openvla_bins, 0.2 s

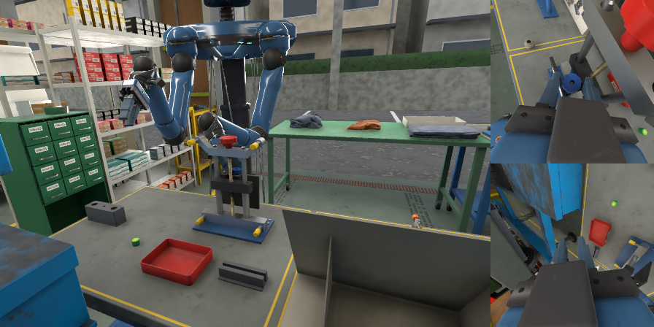R -363 -136 812, -7 88 -47, 13 48 87, 22. L -32 15 899, 48 77 -42, -80 18 -58, 44. Base. Camera 1231, -4 -95 -31

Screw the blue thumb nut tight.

128 128 128 128 128 128 59 128 127 128 129 125 127 12 128 128 128
